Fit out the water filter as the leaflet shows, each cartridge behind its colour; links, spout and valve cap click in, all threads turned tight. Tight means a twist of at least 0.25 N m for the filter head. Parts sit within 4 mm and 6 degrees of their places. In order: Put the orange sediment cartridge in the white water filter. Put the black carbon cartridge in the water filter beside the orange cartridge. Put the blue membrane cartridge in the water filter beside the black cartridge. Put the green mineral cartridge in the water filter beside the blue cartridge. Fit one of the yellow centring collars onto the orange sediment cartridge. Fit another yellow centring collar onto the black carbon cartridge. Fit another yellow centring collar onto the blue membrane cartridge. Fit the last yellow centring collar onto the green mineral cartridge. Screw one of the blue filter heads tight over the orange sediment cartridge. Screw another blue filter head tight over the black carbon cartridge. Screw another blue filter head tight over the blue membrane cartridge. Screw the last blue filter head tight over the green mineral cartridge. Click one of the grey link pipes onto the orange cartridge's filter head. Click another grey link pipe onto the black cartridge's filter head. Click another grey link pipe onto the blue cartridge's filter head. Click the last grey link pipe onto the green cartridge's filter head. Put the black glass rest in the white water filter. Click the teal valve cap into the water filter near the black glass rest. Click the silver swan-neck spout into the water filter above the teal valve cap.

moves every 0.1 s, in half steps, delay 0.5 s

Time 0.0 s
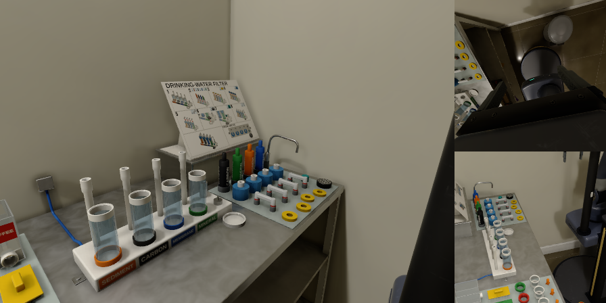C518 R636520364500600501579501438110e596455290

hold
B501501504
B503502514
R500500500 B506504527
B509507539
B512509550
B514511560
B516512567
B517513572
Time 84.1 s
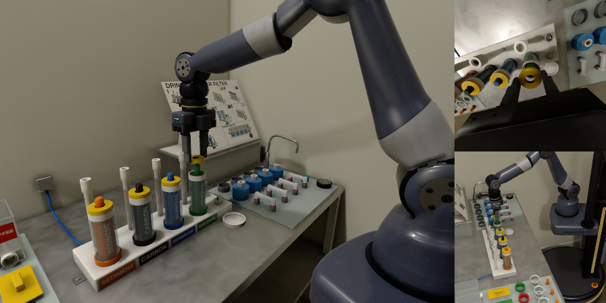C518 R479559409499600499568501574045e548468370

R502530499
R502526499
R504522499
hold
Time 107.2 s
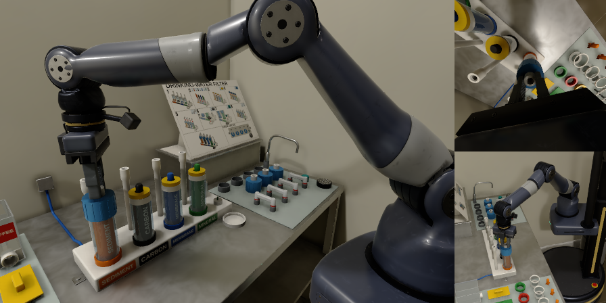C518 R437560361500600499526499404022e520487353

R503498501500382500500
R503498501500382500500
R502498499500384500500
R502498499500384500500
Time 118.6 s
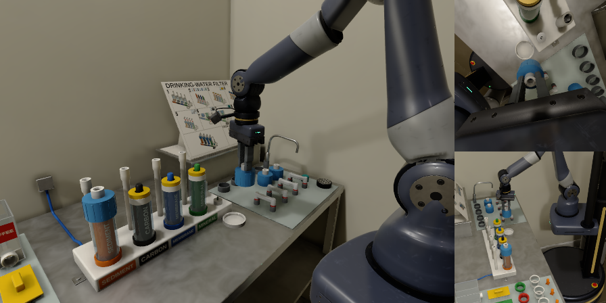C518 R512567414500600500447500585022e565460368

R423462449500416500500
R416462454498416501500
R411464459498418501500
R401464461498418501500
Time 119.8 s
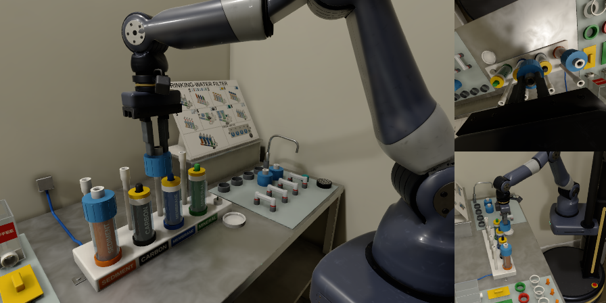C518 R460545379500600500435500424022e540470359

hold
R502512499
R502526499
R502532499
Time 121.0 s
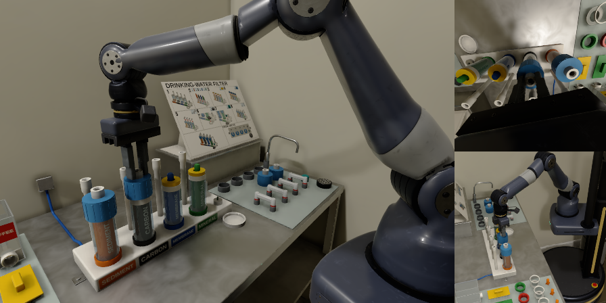C518 R451558377500600500447500415022e531476359

R503500501500612500500
R503500501500612500500
R503500501502612499500
R504500501502614499500
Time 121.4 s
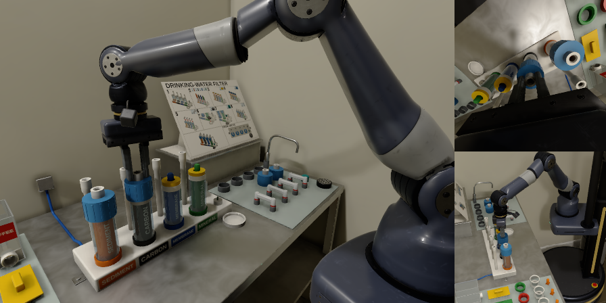C518 R451559377500600499414500450022e531477359

R504500501502612499500
R504500501502610499500
R504500501502612499500
R506500500502612499500
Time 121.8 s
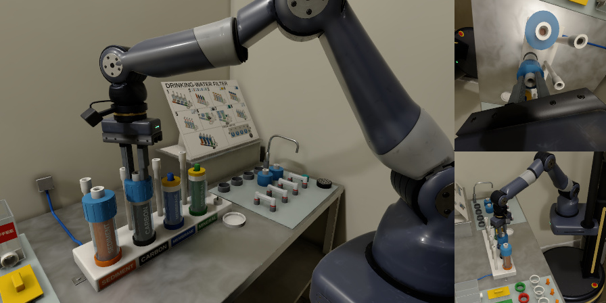C518 R451559377500600499405500532022e531477360

R506500498502612499500
R506500498501612497500
R506500498499612498500
R506500498499610498500
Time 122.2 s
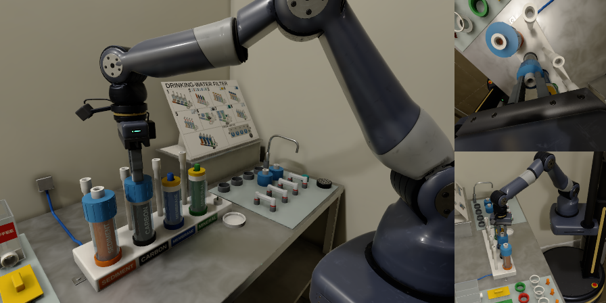C518 R451559377499600499461501592022e531477360

R505500496499612498500
R505500496499612498500
R505500496499612498500
R504500494499614498500
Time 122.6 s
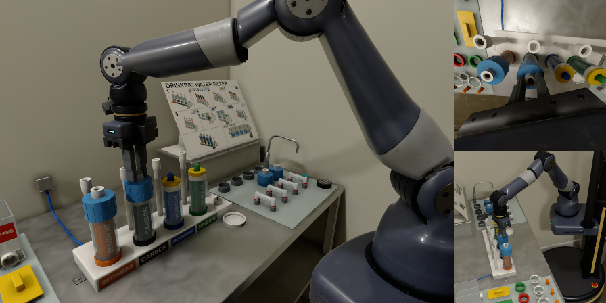C518 R451559377499600499554501584022e531477360

R504500494499612498500
R503500495499612498500
R503500495500612500500
R503500495498612501500
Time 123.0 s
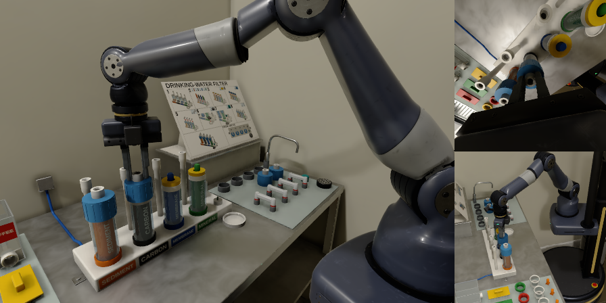C518 R451559377499600500597501525022e531477360

R501500496498608501500
R501500496498594501500
R501500496498572501500
R501500496498540501500
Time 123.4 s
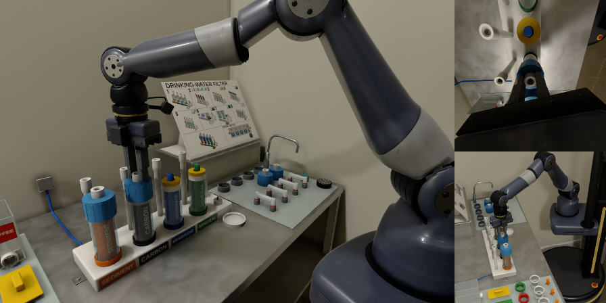C518 R451559377499600500576500435022e531477359

hold
hold
R502498499500500500500
hold
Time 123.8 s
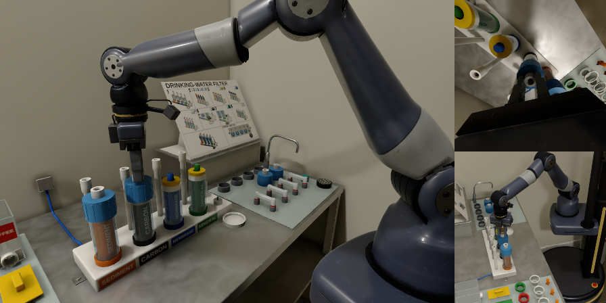C518 R451559377500600500517500401022e531477359

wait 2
R501500497498470501511
R499500496498438501500
R499500498500412500500
R502498499500394500500
R504498499500384500500
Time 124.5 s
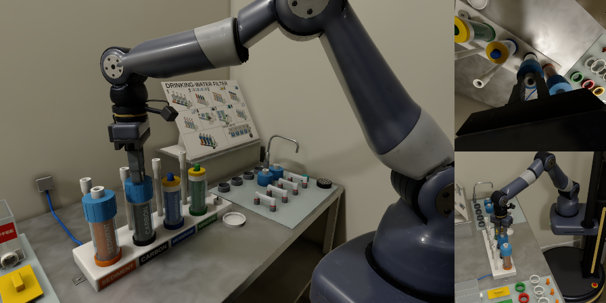C518 R451559377500600500510500401022e531477359

R503498501500384500500
R503498501500382500500
R502498499500384500500
R502498499498382501500
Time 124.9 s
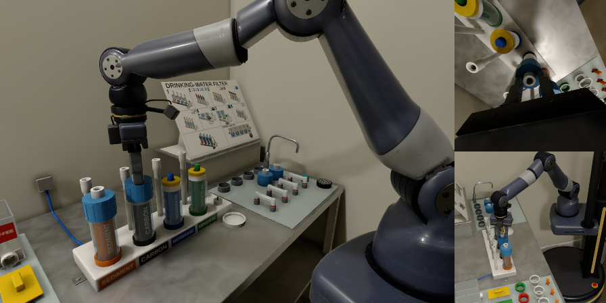C518 R451559377500600499550500413033e531477359

R502498499498380501500
R503500501500382500500
R504500499500384500500
R504498499500384500500
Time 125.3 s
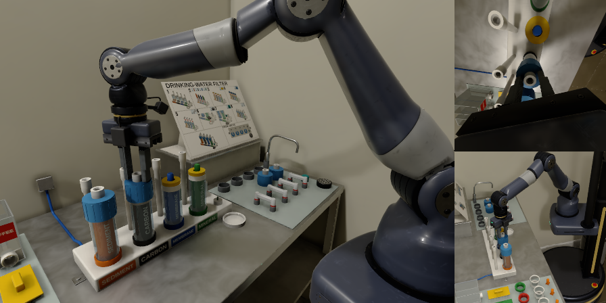C518 R451559377500600500599500483033e531477359

R502498499500384500500
R503498501500382500500
R503498501500384500500
R502498499500382500500
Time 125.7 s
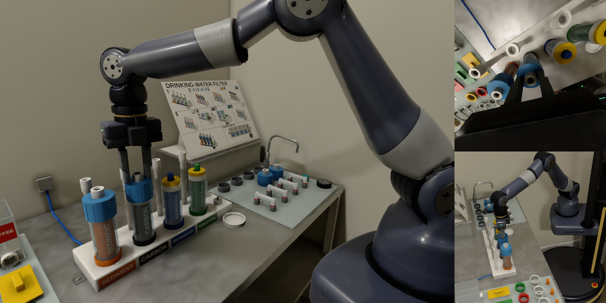C518 R451559377500600499574501567033e531477359

R502498499500380500500
R502498499500382500500
R503498501500382500500
R502498499498382501500
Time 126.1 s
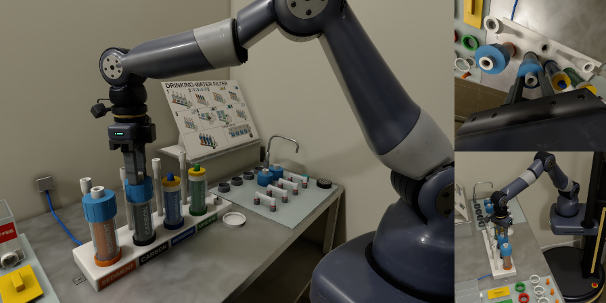C518 R451559377500600499495501600033e531477359

R502498499498388501500
R503500501500404500500
R503500501501432502466
R502498499501488502500
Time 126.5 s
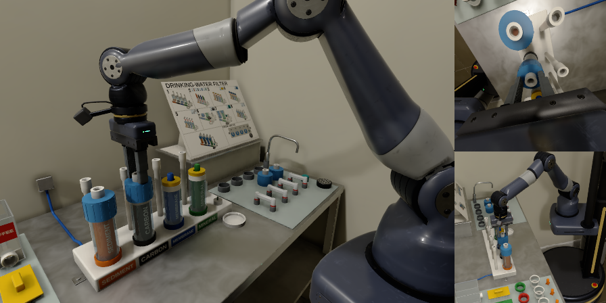C518 R451559377500600499419500558033e531477359

R502496499500544500500
R502498499500584500500
R502498499500608500500
R502498499500616500500
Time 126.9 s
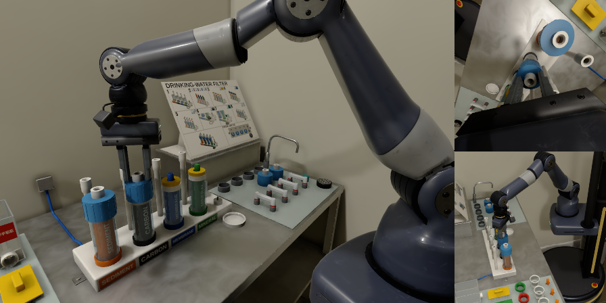C518 R451559377500600499402500479033e530477360

R504498499500616500500
R504498499500618500500
R504498499500618500500
R504498499500618500500
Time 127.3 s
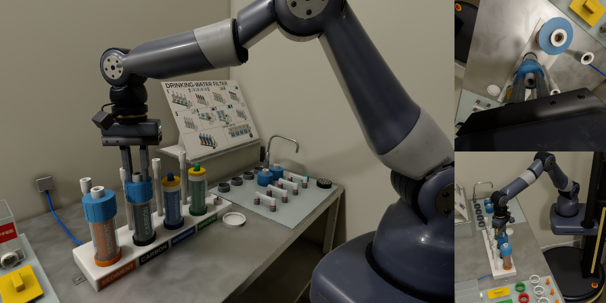C518 R451560377499600499400499501022e531477359

R504498499500616500500
R504498499500618500500
R503498497500620500500
R503498497500618500500
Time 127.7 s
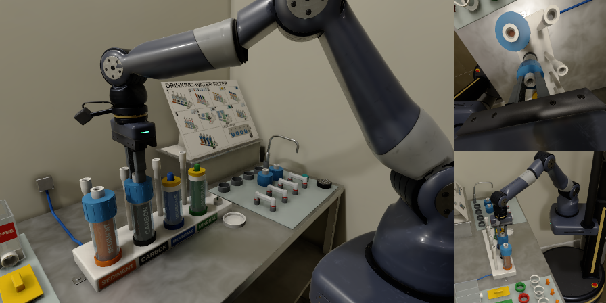C518 R451560377499600499438500578022e531477359

R505498496500618500500
R503498497500618500500
R503498497500618500500
R503498497500618500500
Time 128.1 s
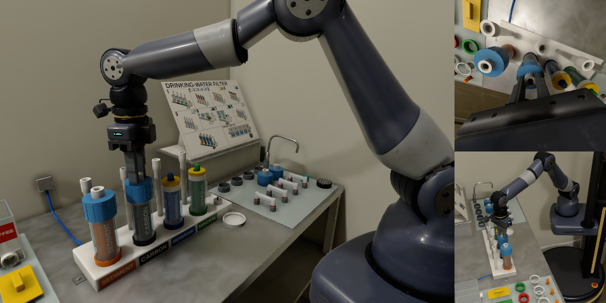C518 R451560377499600499522501598022e531477360

R503498495500616500500
R503498495500618500500
R503498495500616500500
R503498495500618500500
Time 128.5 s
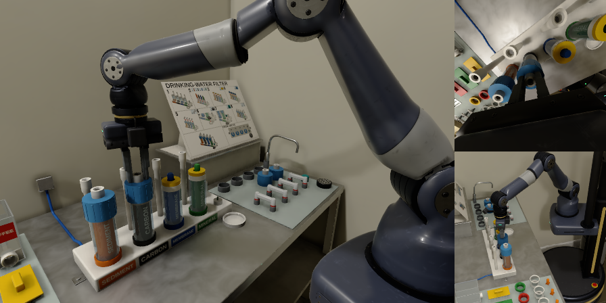C518 R451560377499600500590501543022e531477360

R501498496500616500500
R501498496500596500500
R501498497500572500500
R501498497500538500500
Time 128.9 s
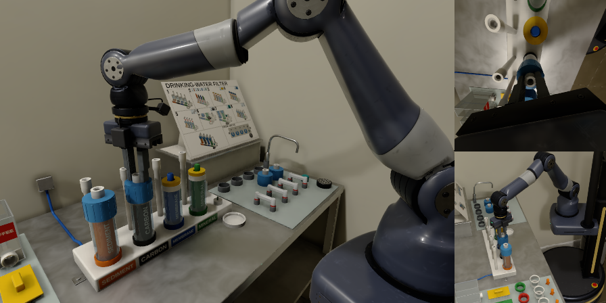C518 R451560377500600500590500457022e531477360

hold
R501498497500502500500
hold
hold
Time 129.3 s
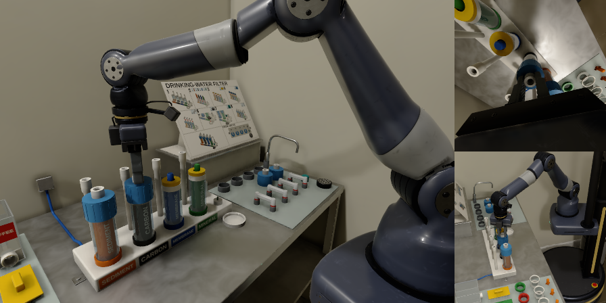C518 R451560377500600499529500404022e531477360

R502498499500500500500
hold
hold
hold
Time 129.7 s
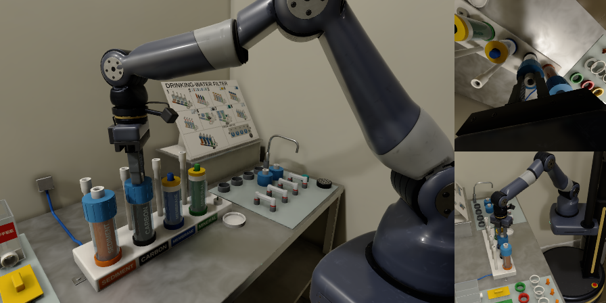C518 R451560377500600499512499401022e531477360

R502498499500500500500
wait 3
R502498499500494500512
R502498499500470500500
R501498497500442500500
R501498497500414500500
R502498499500394500500
R503498501500386500500
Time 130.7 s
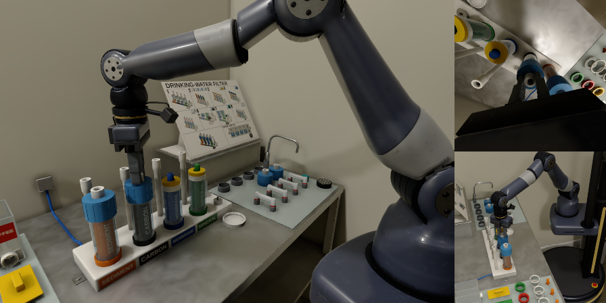C518 R451560377500600499512499401023e531477360

R503498501500384500500
R504498499498382501500
R504498499498382501500
R503498501500384500500
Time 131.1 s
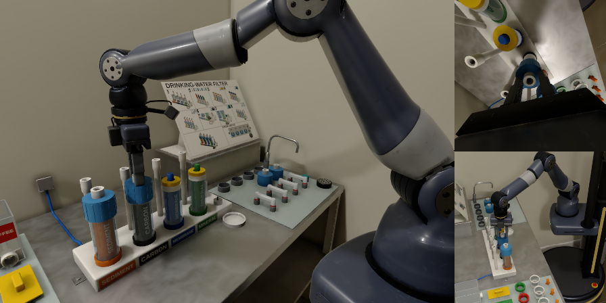C518 R451560377500600500559500419034e530477359

R502498499500382500500
R502498499500382500500
R502498499500380500500
R502498499500382500500
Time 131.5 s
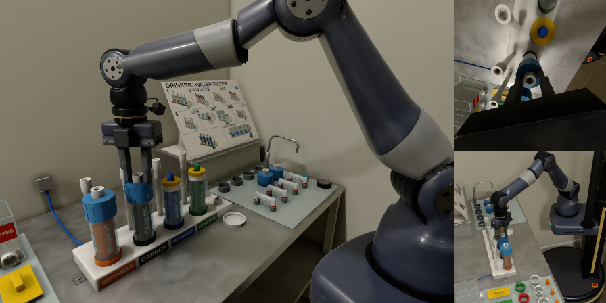C518 R451560377500600499600501506034e531477359

R502500499500384500500
R503500501500382500500
R503498501500382500500
R502498499500382500500
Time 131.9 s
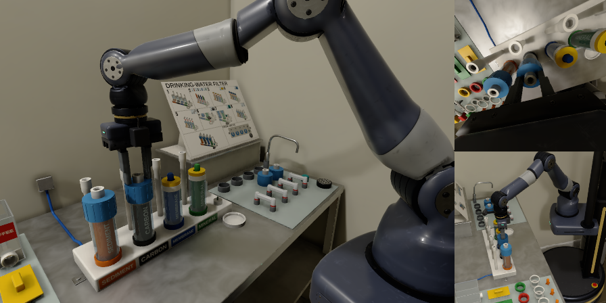C518 R451560377500600499566501575034e531477359

R502498499500382500500
R502498499500382500500
R503498501500384500500
R502498499500384500500
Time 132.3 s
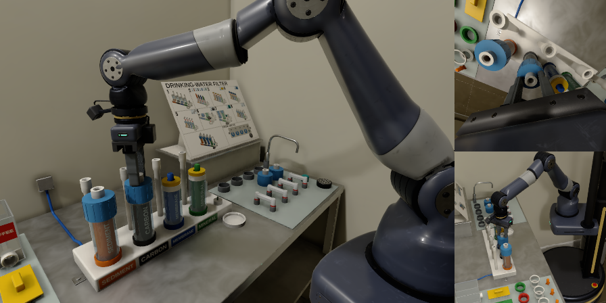C518 R451560377500600499482501598034e530477359

R504498499498386501500
R504498499498404501500
R503498501500434500466
R503498501500488500500
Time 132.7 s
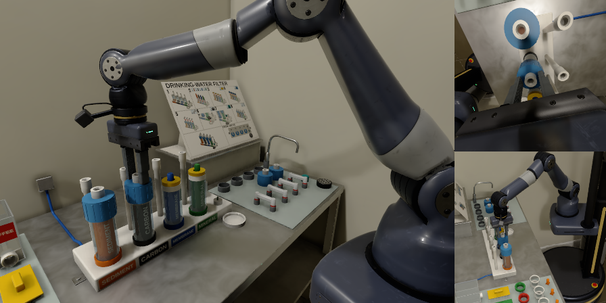C518 R451560377500600499412500548034e530477359

R502500499500542500500
R502500499501584502500
R502500499502608499500
R502500499500616500500
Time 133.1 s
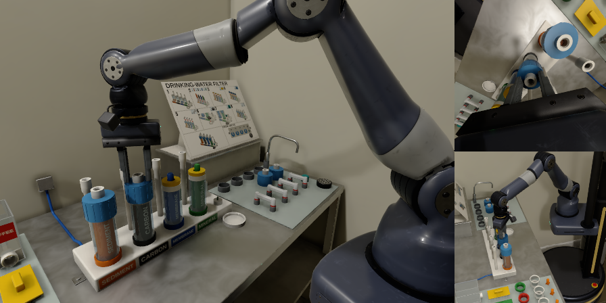C518 R451560377500600499404500473034e531477360

R504500499500618500500
R504500499500618500500
R504500499500618500500
R504500499500616500500
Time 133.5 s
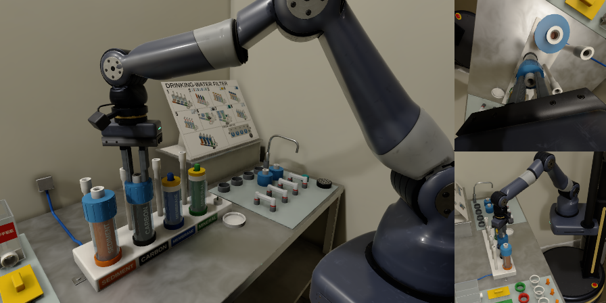C518 R451560377500600499401500512021e531477360

R506500498500618500500
R506500498500618500500
R506498498500618500500
R505498496499620498500
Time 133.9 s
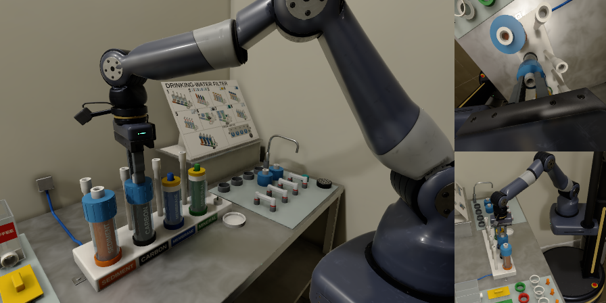C518 R451560377500600499447501585021e530477360

R505498496499618498500
R505498496499618498500
R505498496499618498500
R504498494499618498500
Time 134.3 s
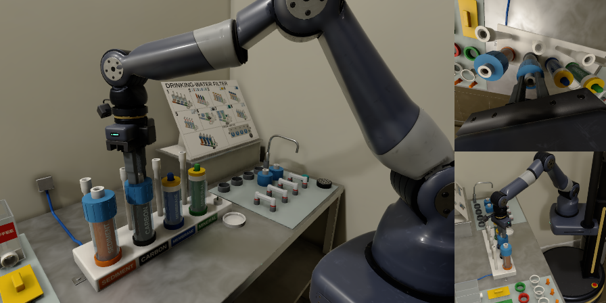C518 R451560377499600499533501595021e531477360

R503498495499618498500
R503498495499616498500
R503498495500618500500
R503498495500618500500
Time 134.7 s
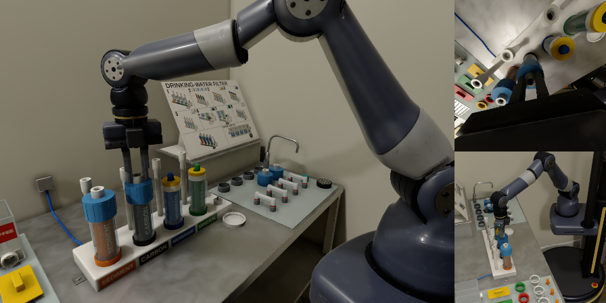C518 R451560377499600499597501523021e531477360

R501498496500612500500
R501498496500596500500
R501498496500574500500
R501498496500540500500
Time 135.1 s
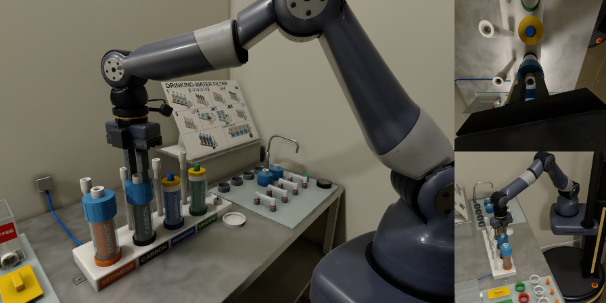C518 R451560377500600500585500447021e531477360

hold
hold
R502498499500500500500
hold
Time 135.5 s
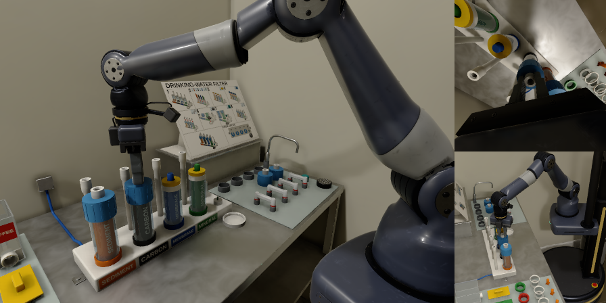C518 R451560377500600499518499402021e530477360

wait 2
R501498497500470500513
R501498496500440500500
R501498497500412500500
R502498499500392500500
